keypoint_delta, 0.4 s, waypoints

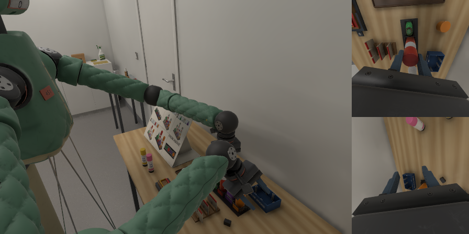R 227 547 500, 59 81 -4, -75 53 -40, 60. L 169 595 725, 0 100 0, 98 0 20, 36. Base. Camera 756, -3 44 90, 100 7 0

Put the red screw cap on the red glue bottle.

R500500501500500499500499499 L500517500491499499510499502 B500500500
